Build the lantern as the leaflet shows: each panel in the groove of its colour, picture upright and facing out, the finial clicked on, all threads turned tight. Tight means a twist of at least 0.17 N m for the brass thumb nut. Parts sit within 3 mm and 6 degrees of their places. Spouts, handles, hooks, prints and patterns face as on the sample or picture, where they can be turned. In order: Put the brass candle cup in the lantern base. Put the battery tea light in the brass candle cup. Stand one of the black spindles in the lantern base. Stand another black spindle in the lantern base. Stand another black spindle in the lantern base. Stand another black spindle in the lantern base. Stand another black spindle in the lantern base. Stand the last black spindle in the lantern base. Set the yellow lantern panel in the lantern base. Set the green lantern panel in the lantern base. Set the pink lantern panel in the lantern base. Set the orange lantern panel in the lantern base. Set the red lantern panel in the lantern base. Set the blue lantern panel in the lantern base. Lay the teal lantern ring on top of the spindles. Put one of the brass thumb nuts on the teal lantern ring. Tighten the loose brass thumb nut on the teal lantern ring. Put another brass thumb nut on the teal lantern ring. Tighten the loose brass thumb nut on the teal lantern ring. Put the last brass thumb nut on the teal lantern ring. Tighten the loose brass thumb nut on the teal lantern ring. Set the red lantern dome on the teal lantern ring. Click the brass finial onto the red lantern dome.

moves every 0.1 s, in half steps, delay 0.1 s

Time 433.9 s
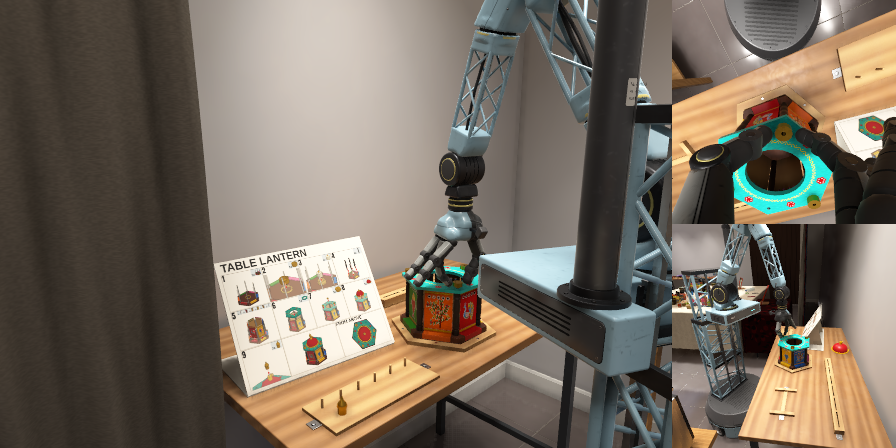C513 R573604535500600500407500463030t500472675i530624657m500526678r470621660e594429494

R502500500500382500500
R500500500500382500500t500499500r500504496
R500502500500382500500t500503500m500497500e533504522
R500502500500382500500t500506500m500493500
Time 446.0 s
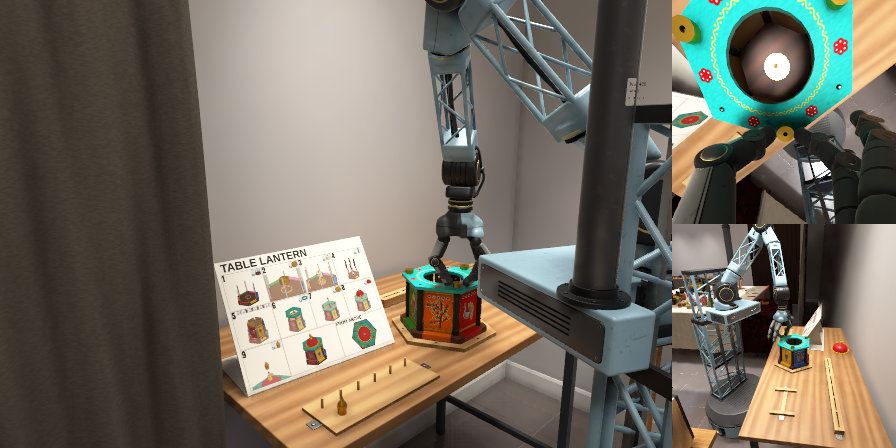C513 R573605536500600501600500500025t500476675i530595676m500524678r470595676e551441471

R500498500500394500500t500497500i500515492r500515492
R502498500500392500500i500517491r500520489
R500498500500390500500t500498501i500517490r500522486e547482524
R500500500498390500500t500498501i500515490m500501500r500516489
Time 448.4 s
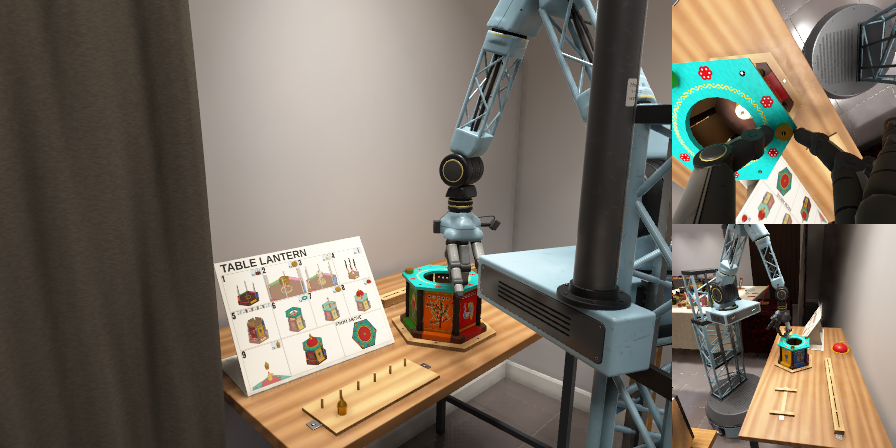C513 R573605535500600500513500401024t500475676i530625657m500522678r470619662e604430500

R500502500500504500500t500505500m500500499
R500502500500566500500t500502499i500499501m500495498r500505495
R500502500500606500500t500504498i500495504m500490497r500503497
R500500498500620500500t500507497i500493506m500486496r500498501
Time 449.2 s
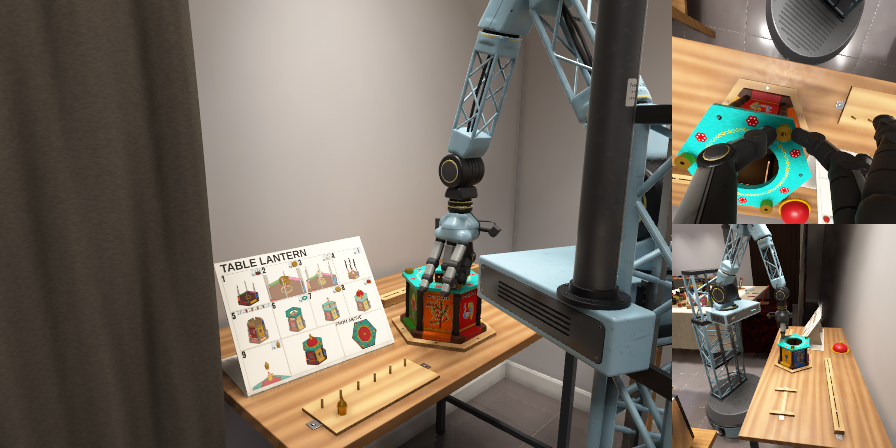C513 R573605535500600500425500434018t500478676i530615664m500519678r470611668e597430496

R500500500500618500500i500492505r500498502
R500500500500618500500i500492505e457502476
R500500498500618500500i500492505
R500500498500618500500i500492505r500497502
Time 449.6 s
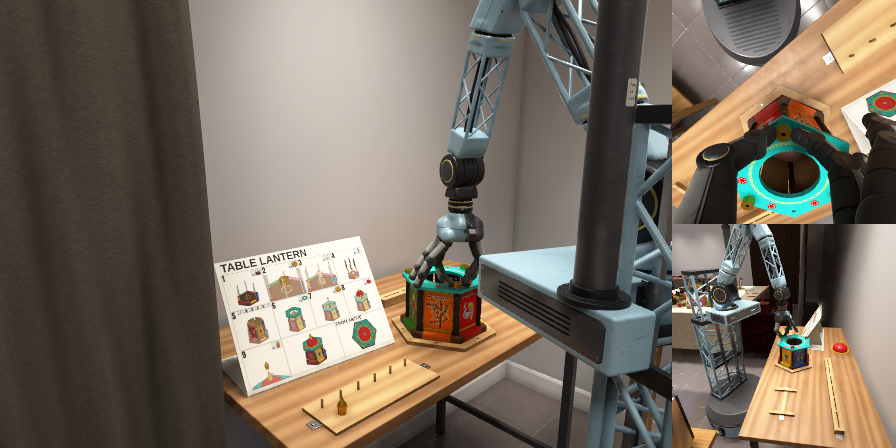C513 R573605536500600500401500511018t500478676i530606670m500519678r470608670e590430492

R500500498500618500500i500491504m500489496r500496503
R498500498500620500500
R498500498500620500500i500495502r500499500e451508476
R498500500500618500500r500502498
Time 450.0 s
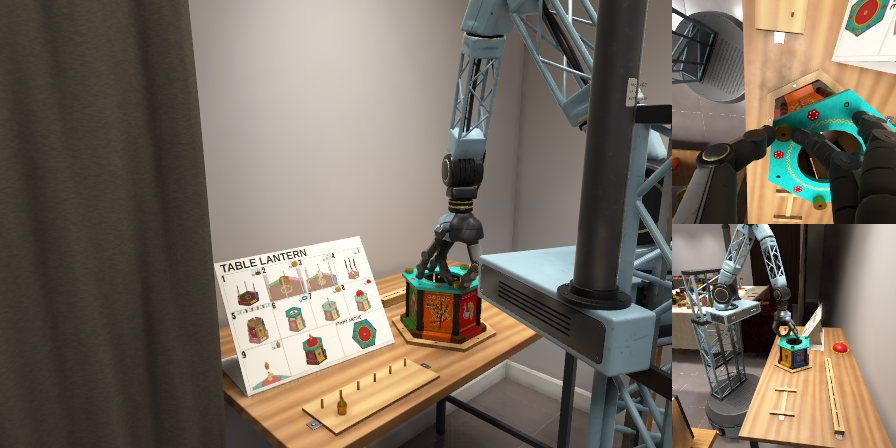C513 R574605536500600500442500581018t500478676i530596675m500519678r470605672e582431488

R498500500500616500500
R498500500500616500500r500497501
R498500500500614500500r500494503e449516471
R496500499500612500500r500493504
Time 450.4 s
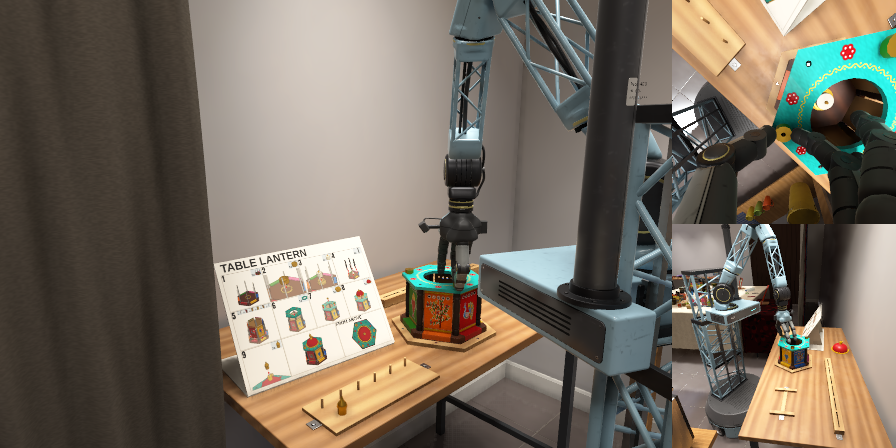C513 R574605536500600500519500598018t500478676i530595676m500519678r470605672e572433483

R498500500500612500500r500493503
R498500500500610500500e447522473
R498500500500608500500
R498500500500606500500r500497501
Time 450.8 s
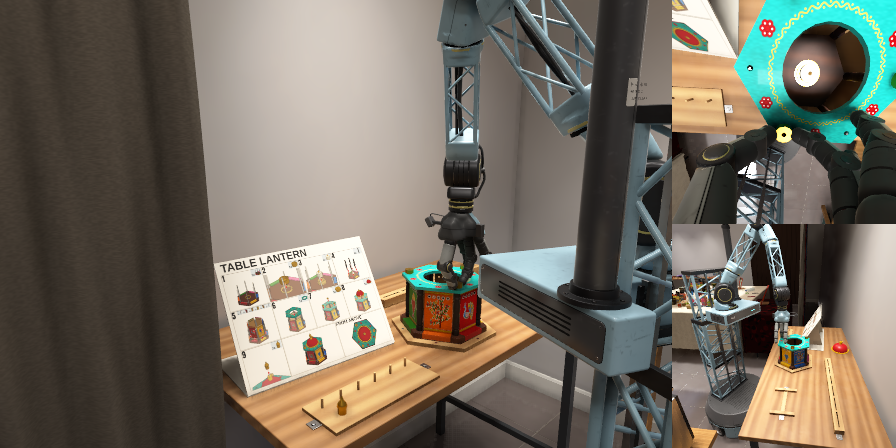C513 R574605535500600500583500556018t500478676i530595676m500520678r470596675e562436478

R498500500500604500500e445528473
R498502500500602500500
R498502500500600500500
R500502500500600500500e449534473
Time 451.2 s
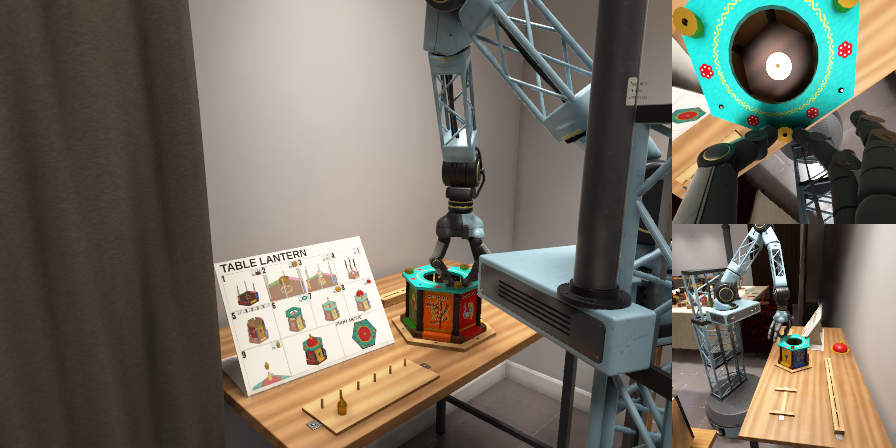C513 R573605535500600500599500487018t500480675i530595676m500521678r470594676e552441472

R500500500498598500500
R500500500498592500500
R500502500500560500500
hold
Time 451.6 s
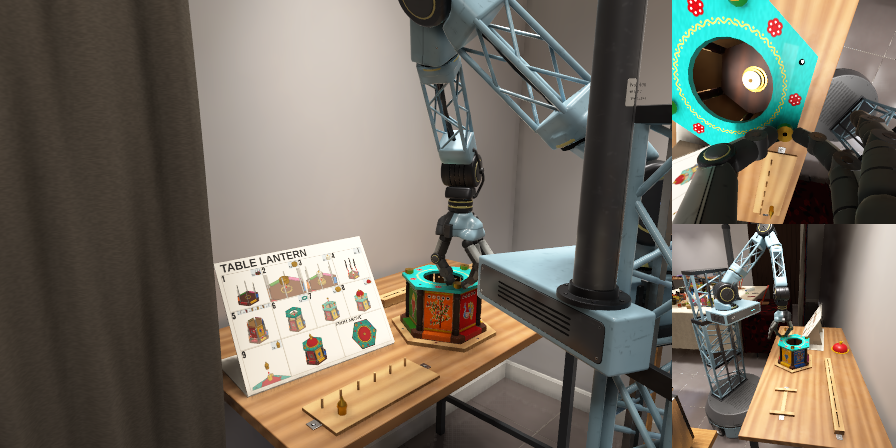C513 R573605536500600500570500429018t500480675i530595676m500521678r470594676e542448467

R500500498500504500500
hold
hold
hold
R500502500500502500500t500503499m500493498
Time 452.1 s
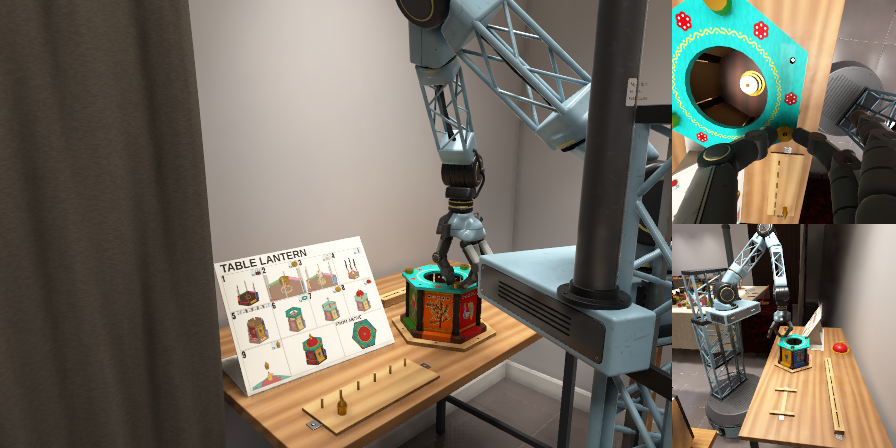C513 R573605536500600501566501425018t500480675i530595676m500521678r470594676e541449466

R500502498500498500500t500501500m500499500e494504499
R500500498498466500500t500499500m500501500e509492505
R500498498498426500500t500499500
R500498500500404500500t500499500m500501500
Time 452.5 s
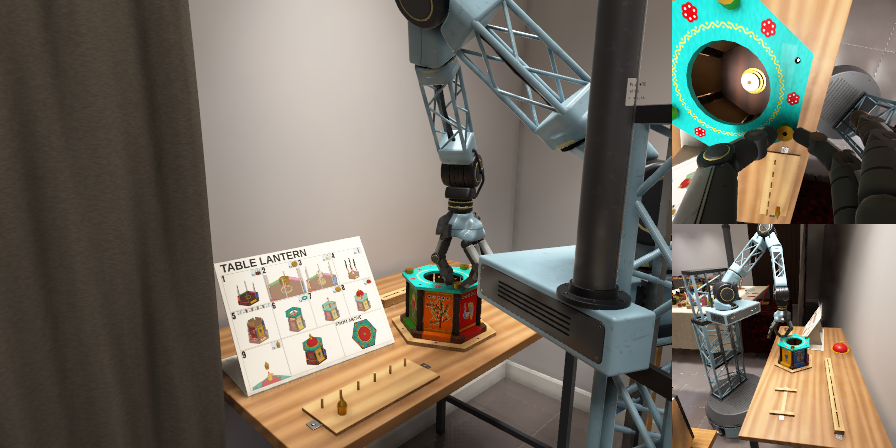C513 R573605535500600500576500435020t500479676i530595676m500522679r470594676e541449466

R502498500500400500500t500498500m500501500
R500498500500400500500t500495499m500504499e545470524
R500500500500398500500m500504499
R500500500500396500500t500496500i500507497m500503500r500507497
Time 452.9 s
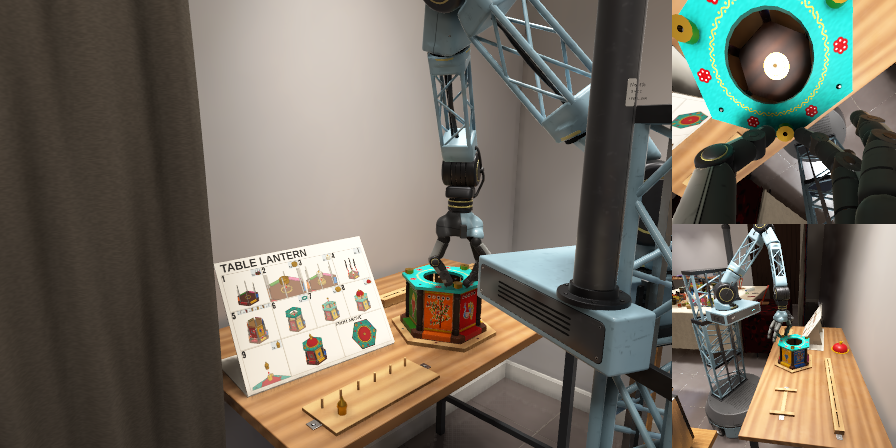C513 R573605535500600500600500499026t500476675i530595676m500525678r470594676e551442471

R502500500500394500500i500516492m500501500r500518490
R502498500500394500500i500517491r500520489e551476525
R500498500500392500500t500499501i500516490m500499500r500519488
R500500498500388500500i500514489r500514490
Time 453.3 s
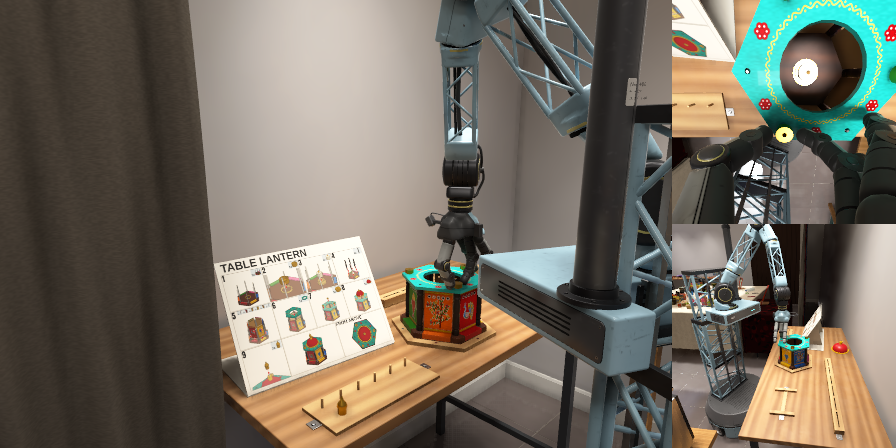C513 R573605535500600500575500567031t500473675i530610668m500527678r470612667e561437477

R500500500500386500500i500512491r500510492e549482526
R502500500500386500500i500508493
R500498500500386500500i500505496
R500498500500384500500
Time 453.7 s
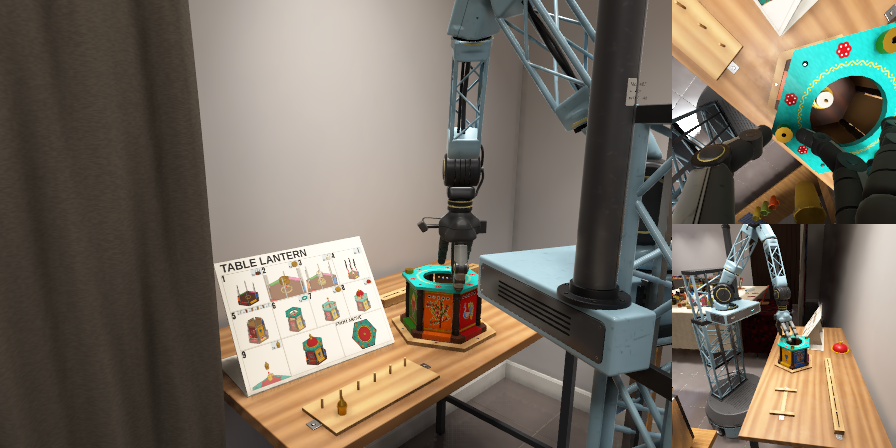C513 R573605535500600500504500600031t500472676i530623658m500526678r470623658e571433482

R502498500500382500500r500501499e546490522
R502500500498382500500
R500500500498382500500
R500500502500382500500
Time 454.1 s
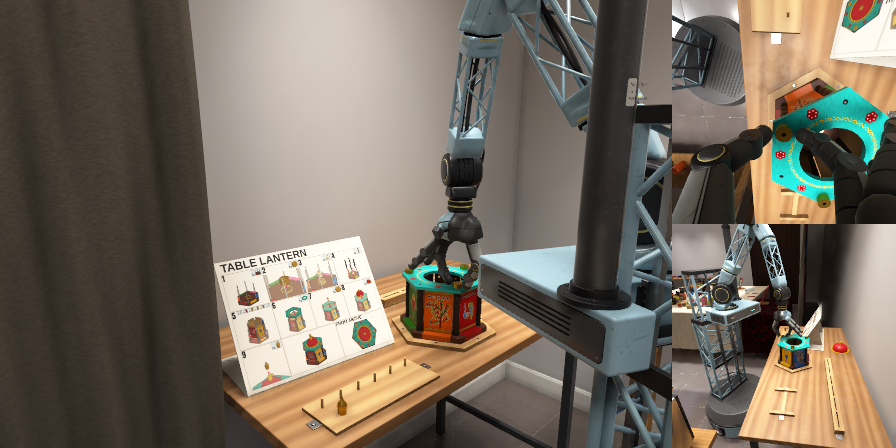C513 R573605535501600500430501571031t500472676i530625657m500526678r470624657e580431487

R500500500500382502500e540494521
R500500498500382500500
R500500500500382500500
R502500500500382500500
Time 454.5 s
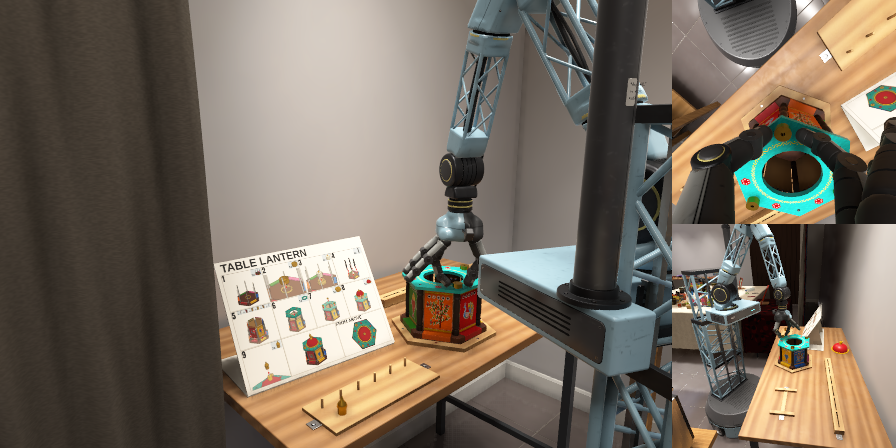C513 R573605535500600500400500496031t500472676i530625657m500526678r470624657e588430491

R502500500500382500500
R500500500500382500500
R500498500500382500500
R502498500500382500500e538502521
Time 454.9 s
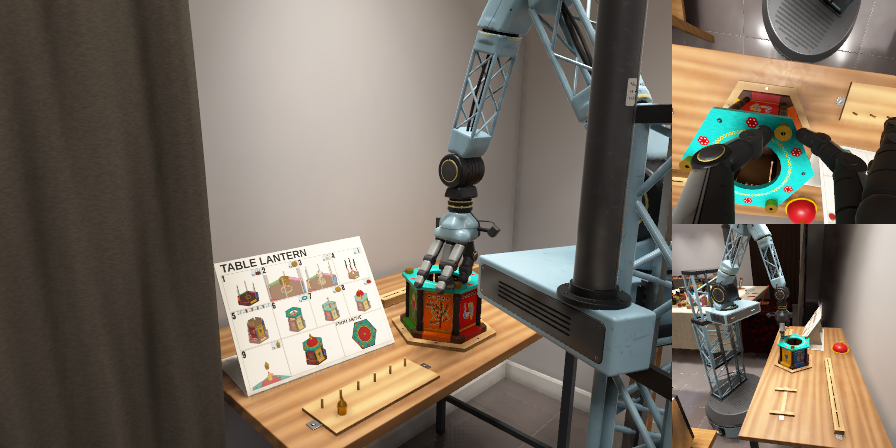C513 R573605535500600501436501423031t500472676i530625657m500526678r470624657e596429496

R502500500500382500500t500504500m500496500
R500504500500382500500t500505500m500493500
R500504500500404500500t500505500m500490500
R500502500500444500500t500505500m500495500
